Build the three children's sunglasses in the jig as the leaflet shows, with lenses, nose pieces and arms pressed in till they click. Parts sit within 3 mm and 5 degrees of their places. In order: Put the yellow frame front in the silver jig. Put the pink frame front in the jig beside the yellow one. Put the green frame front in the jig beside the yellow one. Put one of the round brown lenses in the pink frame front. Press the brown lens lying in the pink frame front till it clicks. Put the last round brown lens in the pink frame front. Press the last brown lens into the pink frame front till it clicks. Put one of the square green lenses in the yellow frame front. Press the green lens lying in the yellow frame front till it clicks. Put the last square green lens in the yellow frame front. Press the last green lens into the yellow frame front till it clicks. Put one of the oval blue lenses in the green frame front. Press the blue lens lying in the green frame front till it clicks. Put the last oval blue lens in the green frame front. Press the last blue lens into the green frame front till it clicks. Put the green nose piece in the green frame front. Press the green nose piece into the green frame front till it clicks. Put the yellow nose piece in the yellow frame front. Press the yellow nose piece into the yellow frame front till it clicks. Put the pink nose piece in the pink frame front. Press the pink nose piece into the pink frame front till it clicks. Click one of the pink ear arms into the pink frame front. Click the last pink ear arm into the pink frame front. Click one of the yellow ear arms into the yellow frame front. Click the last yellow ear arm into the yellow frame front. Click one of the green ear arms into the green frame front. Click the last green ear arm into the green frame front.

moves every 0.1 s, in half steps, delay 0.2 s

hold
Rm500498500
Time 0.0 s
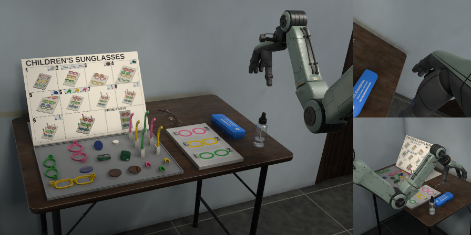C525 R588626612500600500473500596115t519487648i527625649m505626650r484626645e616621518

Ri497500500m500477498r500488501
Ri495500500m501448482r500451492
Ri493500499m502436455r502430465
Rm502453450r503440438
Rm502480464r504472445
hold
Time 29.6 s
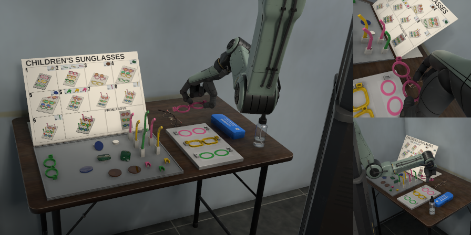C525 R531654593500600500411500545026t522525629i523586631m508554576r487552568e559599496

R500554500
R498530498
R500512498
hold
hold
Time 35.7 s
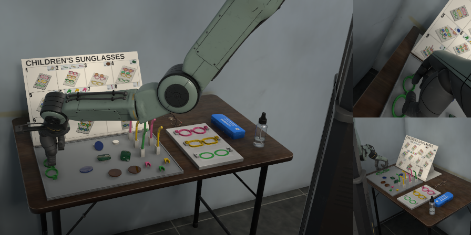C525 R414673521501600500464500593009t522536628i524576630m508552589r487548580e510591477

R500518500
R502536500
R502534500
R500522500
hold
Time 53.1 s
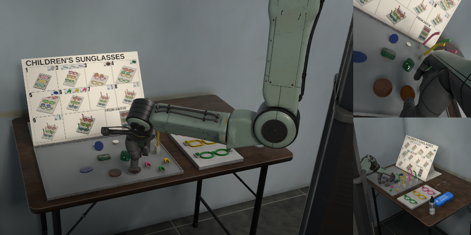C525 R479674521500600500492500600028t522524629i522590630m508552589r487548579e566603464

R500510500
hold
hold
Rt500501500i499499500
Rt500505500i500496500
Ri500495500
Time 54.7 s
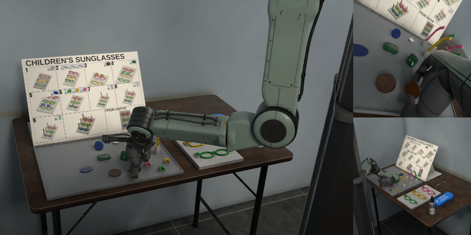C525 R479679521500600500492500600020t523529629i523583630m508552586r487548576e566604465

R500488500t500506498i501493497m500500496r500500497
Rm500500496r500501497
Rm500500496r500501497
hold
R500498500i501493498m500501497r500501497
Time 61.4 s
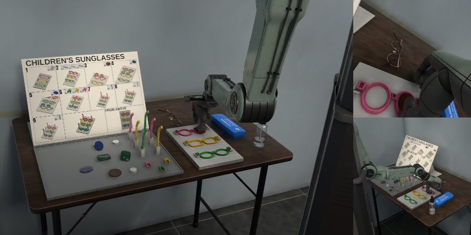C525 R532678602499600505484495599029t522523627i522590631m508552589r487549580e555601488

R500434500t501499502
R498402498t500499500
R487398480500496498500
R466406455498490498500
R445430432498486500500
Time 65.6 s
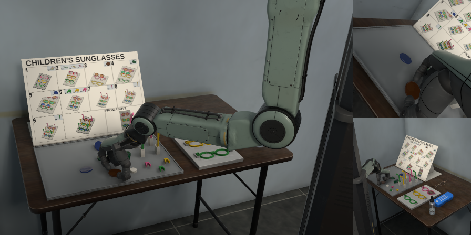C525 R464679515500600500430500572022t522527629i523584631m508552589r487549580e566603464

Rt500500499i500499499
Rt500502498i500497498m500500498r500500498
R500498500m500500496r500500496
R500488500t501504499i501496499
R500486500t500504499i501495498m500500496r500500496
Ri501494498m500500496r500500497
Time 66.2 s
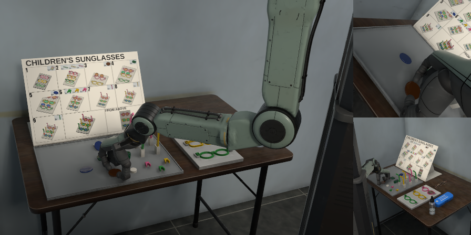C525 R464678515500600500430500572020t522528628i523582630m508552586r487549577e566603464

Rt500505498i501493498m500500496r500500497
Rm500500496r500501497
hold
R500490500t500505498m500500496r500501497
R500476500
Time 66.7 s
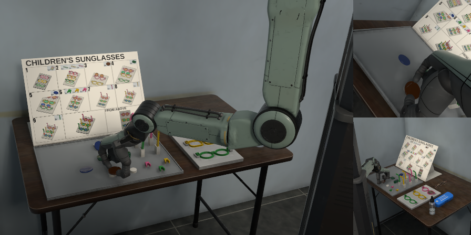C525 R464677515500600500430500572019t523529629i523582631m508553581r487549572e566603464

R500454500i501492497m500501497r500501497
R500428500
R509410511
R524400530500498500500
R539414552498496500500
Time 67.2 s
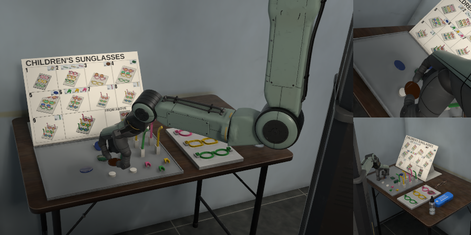C525 R464664516499600500430500572020t523529629i523582631m508553576r487551568e568603463

R551448570498494500500
R558474579500494498500
R561488581500496498500
R559496581500496498500
R561500583502494498500
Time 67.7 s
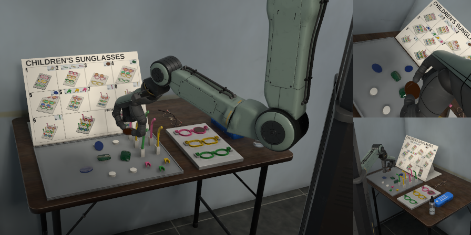C525 R476648530499600499427500569020t523529629i523582631m508554576r487551568e568603460

R563500585502494498500
R565500588502496500500
R568500590500496498500
R571500597500494498500
R575500601500494498500
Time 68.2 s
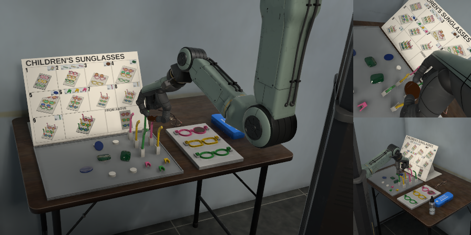C525 R495648556499600499424500565020t523529629i523582631m508554576r487551568e559604466

R577506602502494498500
R572528595502494498500
R563554583500494498500
R541582556
R517602525
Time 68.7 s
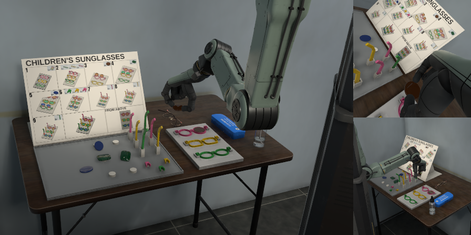C525 R515652582499600499420500559020t523529629i523582631m508554576r487551568e556602486

R503592505
R498566498
R498538498
R498518498
hold
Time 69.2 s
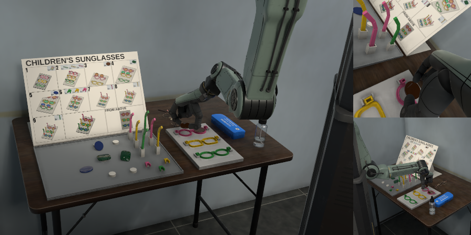C525 R519673588500600499419500559020t523529629i523582631m508554576r487551568e556601491

R498502498
hold
Rt499505498r500501499
hold
R500506498
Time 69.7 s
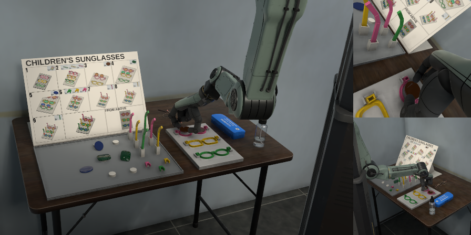C525 R519675588500600500419500559020t523529629i523582631m508554576r487551568e556601491

R503512496502498500500
R502512498
R500506500500500500500
R500504500
hold
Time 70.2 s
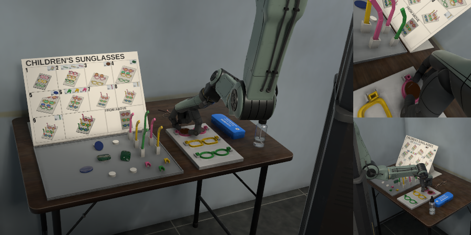C525 R519677587500600500419500558020t522529629i523582630m508554576r487552567e556601491

hold
R500502500t500502499i501496499r500500501
R500500500t500501500i500498500r500500501
Rt500499500i500501500r500500499
Rr500500499
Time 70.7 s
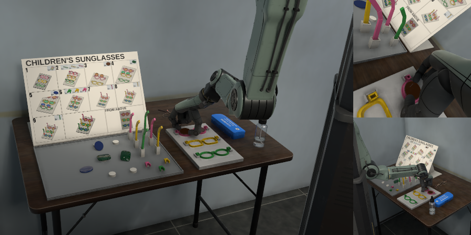C525 R519677588500600500419500558019t522529629i523581630m508554576r487552567e556601491

Rt500499500i500501500
Rt500498500i500502500
Rt500497500i499503500
Rt500493501i499508500m500499503r500499503
Rt500495501i499509500m500500507r500498506
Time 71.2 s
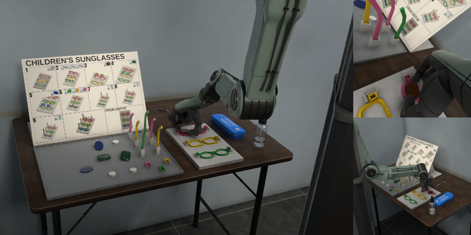C525 R519677588500600500419500558021t522528629i523582630m508554576r487552567e556601491

Ri499506500m500500507r500499508
R500498500502500502500t500500499i500501500m500500507r500499507
R493490505m500500506r500499506
R484486512503500505500m500499505r500498505
R473490522505500507500i500499500r500499503
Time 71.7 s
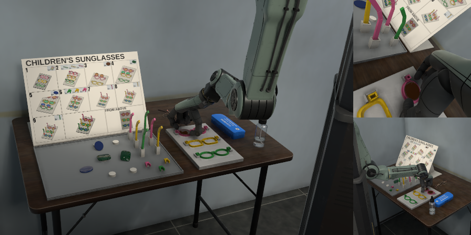C525 R519677588499600500419499558031t522522630i522592630m508553584r487550575e556601490

R466500526505500507500m500500502
R477510519503500505500
R493518505
R500522498
R500526498
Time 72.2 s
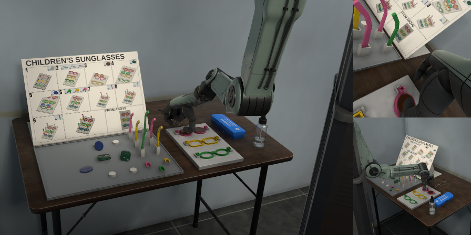C525 R513677593495600504419493558030t522522629i522590630m508553589r487548580e555600495

R500526498t500500501
hold
R498522498t499499502
Rt498499503
R498514498t499501502i500498500
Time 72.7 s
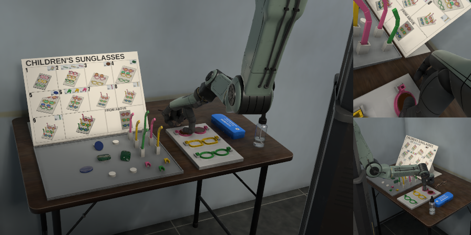C525 R513678593496600504419494558029t523524627i522590630m508553590r487548580e555599496

R500486500t499500502i500499500
R502450502500500500500t500502501i501497500m500500499r500500499
R502412502t501505499i501495499m500499496r500500496
R495394491t501506499i501494499
R474394472500506500500t500501500i500499500m500500501r500500502
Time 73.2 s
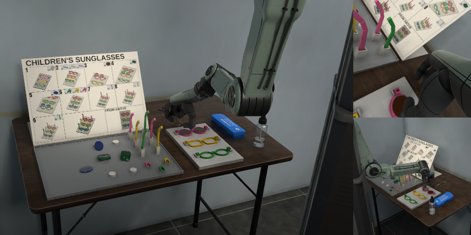C525 R513670593496600503419495558026t522525629i522588630m508553589r487548579e555600494

R450412453498514500500t500500501i500499500r500500503
R425444431498518500500t500498501i500502501r500500503
R411474417498522498500
R411494415496522497500
R416500420498520500500
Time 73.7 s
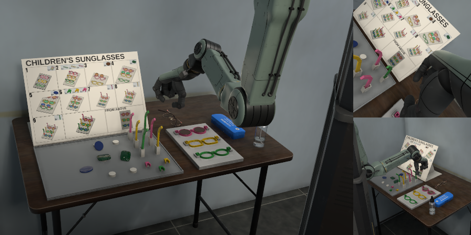C525 R501648581497600504426495567022t522528629i523585630m508552589r487548579e554602483

R420502424498520500500
R419502426498520502500
R419504426498520502500
R420504422498520500500
R418508422496520499500
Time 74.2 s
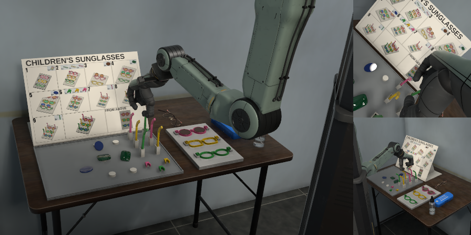C525 R478648560499600503441497581023t523527629i523585630m508552589r487548580e555604472

R416524422496520499500
R421546426496518499500
R443574448498514502500
R466592471498508502500
R488582486
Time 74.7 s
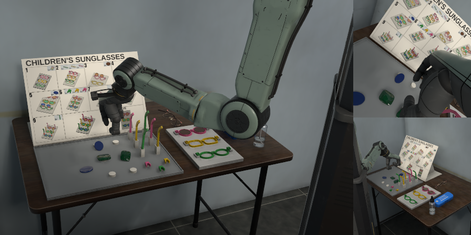C525 R455658539501600501458499591023t523527629i523585630m508552589r487548580e547603473

R498558498
R502534502500500502500
R502514502
hold
hold
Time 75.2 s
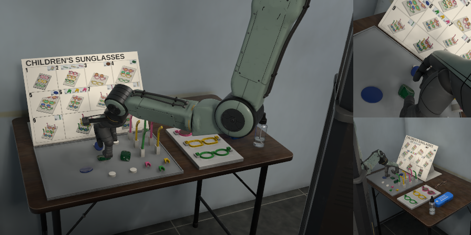C525 R453672537500600500459500591023t523527629i523585630m508552589r487548580e545603473

R500504500
R502520502500502500500
R501534504500504500500
R500530502
R500518500
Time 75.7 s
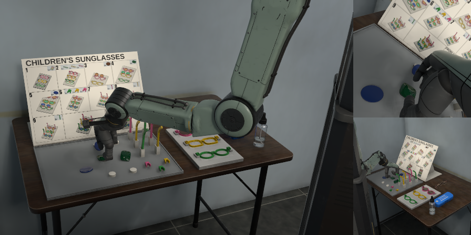C525 R453676537500600500460500592023t523527629i523585630m508552589r487548580e545603474

R500508500
hold
hold
Rt500502500i500498500
Rt500505500i500495500
hold
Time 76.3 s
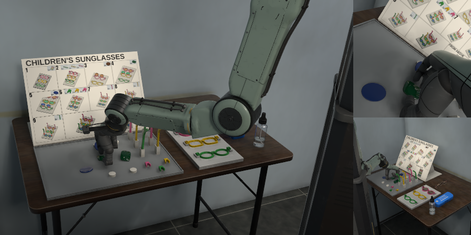C525 R453679537500600500461500592023t523527629i523585630m508552589r487548580e544602474

Ri500495500
Rt500502500i501495500
Ri501495500
Rt500498499i500499499
Rt500501498i500498498m500500498r500500498
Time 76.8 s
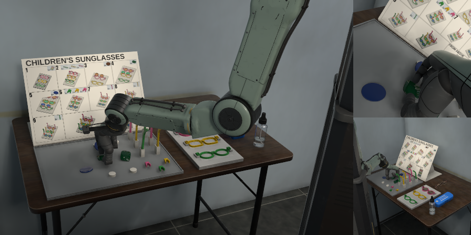C525 R453679538500600500461500592015t523532629i523579631m508552589r487548580e544602474

Rm500500496r500500496
R500492500t500504499i500497499
R500486500m500500496r500500496
R500490500t500504499i500496499m500500496r500500497
Rt500505499i501494499m500500496r500500497
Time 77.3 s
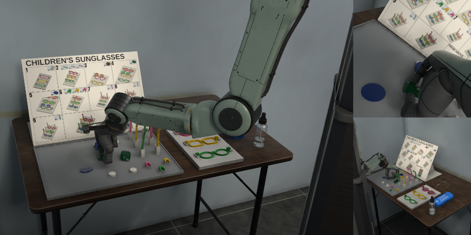C525 R453678538500600500461500592014t523532628i523578630m508553585r487548576e544602474

Rt500505498i501493498m500500496r500501497
Rm500500496r500501497
R500498500
R500484500m500501497r500501497
R500468500
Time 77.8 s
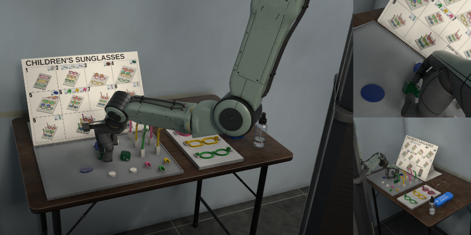C525 R453677538500600500461500592014t522532629i523578630m508553579r487549571e545603474

R502444500
R504424501t501506497m500501499r500502499
R517406506
R536402515
R569426530
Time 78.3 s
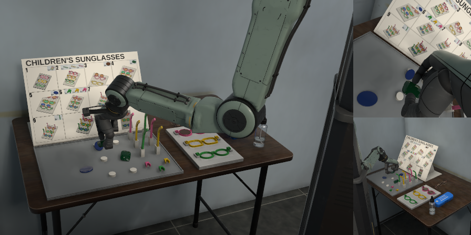C525 R455660538500600500461500592015t523532629i523578630m508554576r487552568e548603473

R595454542
R609478545500498500500
R613492546
R611498546
R607500545
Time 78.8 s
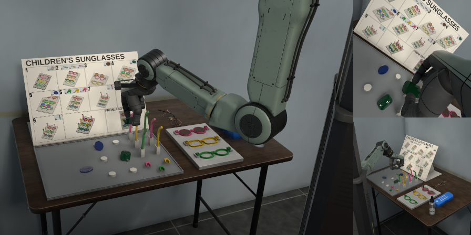C525 R477648547499600500460500592015t523532629i523578630m508554576r487552568e557604468

R603500543500500498500
R603500543
R601502542
R601506542502500498500
R597524540
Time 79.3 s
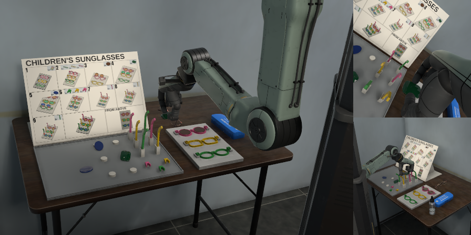C525 R506648559499600499460500591015t523532629i523578630m508554576r487552568e563603459

R588550536
R565576529500500498500
R534596515
R512594504
R502572500
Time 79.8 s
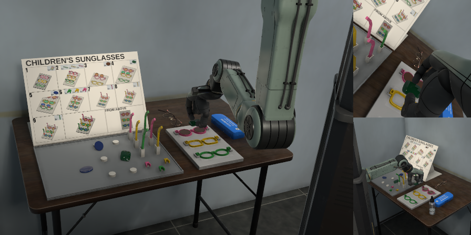C525 R528661568499600499459500591015t523532629i523578630m508554576r487552568e560603458

R498546500502500498500
R498524500
R498510500
hold
hold
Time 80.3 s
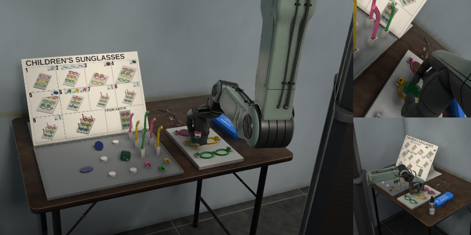C525 R529675568500600500459500591015t523532629i523578630m508554576r487552568e560603459

hold
R500506500500502500500
R500514500500504498500
R498512500
R498506500500502500500
R500504500
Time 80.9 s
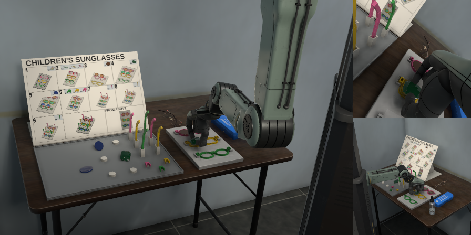C525 R529677568501600500461500592015t523532629i523578630m508554576r487552568e560604459

hold
hold
Rt500503499i500497499
R500500498t500501500i500499500
Rt500499500i500501500
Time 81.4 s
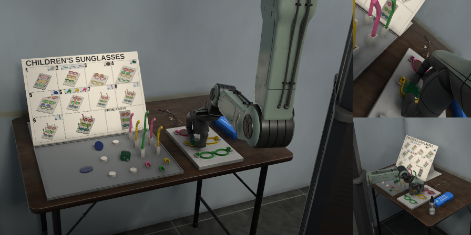C525 R529677568500600500461500592015t523532629i523578630m508554576r487552568e560604459

hold
Rt500498500i500501500
R500500500t500498500i500502500
Rt500495500i499506500m500500501r500500501
Rt500494500i499510500m500499506r500498505
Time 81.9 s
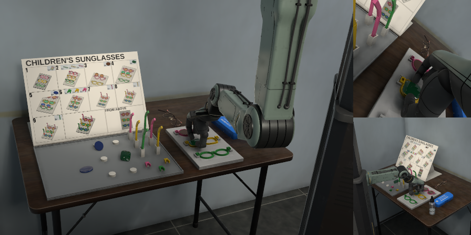C525 R529677568500600500461500592017t522531629i523579630m508554576r487552568e560604459

Ri499510500m500500507r500497508
Rt500499499i500504500m500500507r500497508
Ri500499500m500500506r500499506
R497492506502500500500m500499505r500500504
R494486513506500503500m500499505
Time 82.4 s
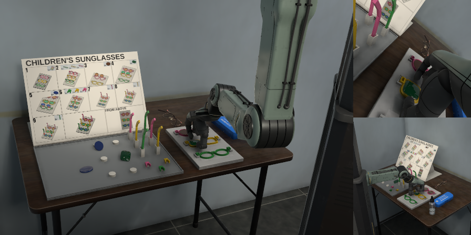C525 R529677568500600500461500592027t522525629i522589630m508554584r487549576e560604459

R488488527508500503500
R485498538510500503500
R488510529
R497518510
R500520500
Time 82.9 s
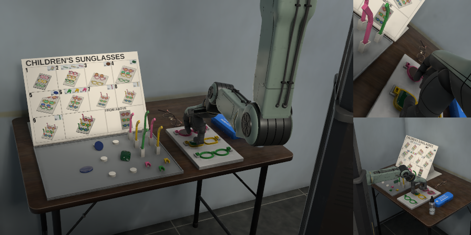C525 R526676575498600506461494592025t522526628i522587630m508553590r487549579e560604462

R500524498t500499501
R500524498
hold
Rt500498504
hold
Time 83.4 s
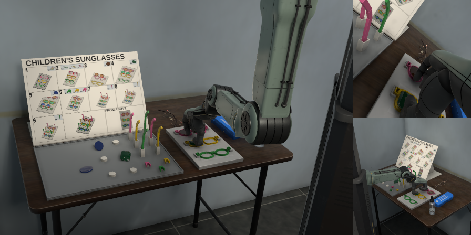C525 R526678575498600506461494592024t522527626i522587630m508553590r487549579e559604464

R500516498i500499500
R500494500t500499502
R500464500500500500500t500502501i501496499m500500498r500500498
R491428495502496498500t500500501i500499500m500499500r500499501
R478408485505488495500
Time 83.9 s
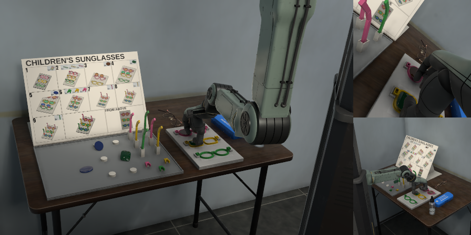C525 R526676575499600505461495592024t523526629i522586630m508553590r487549579e559604464

R454414469510476489500t500499500m500500501
R427426456514466484500
R409446445519458482500
R401460442523452483500
R399468440524450485500
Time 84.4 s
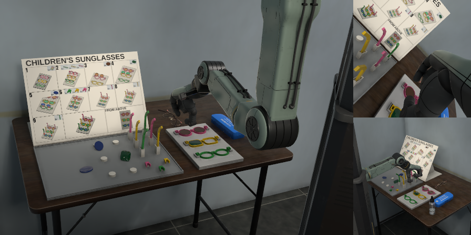C525 R511653567508598517439491579023t523526628i522585630m508553590r487548580e563603457

R397470439524450487500
R399472440524452489500
R399474440525452493500
R399482440527450496500
R404496438527450498500
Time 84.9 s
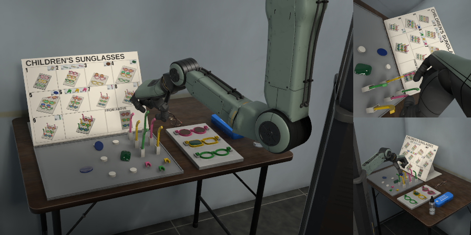C525 R483645552506589544410486541024t523526628i522585630m508553590r487548580e569603457

R419536446522458501500
R441580459518466504500
R471602476511480506500
R493604489505492505500
R503586492501496504500
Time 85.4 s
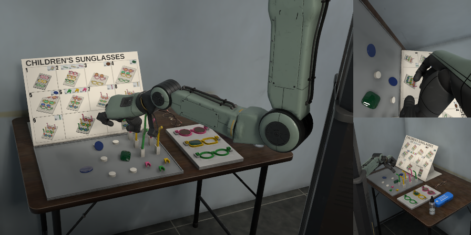C525 R465654541490579560402483507024t523526628i522586630m508553590r487548580e570603459

R507562495
R505536497500500502500
R500518498500500502500
hold
hold
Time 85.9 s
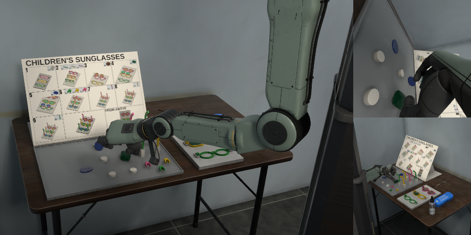C525 R465672540487578561402480504024t523526628i522586630m508553590r487548580e569603460

hold
R509506505496498499500
R519512511494496499500
R521516511496496501500
R519520509
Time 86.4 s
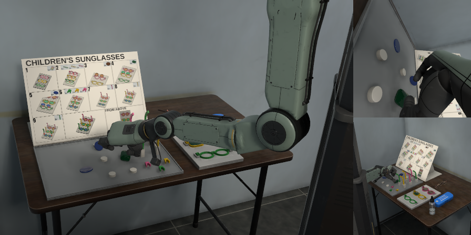C525 R467673541486579559402480503024t523526628i522586630m508553590r487548580e568603459

R513520506
R504520503
R502514500
R500506500
hold
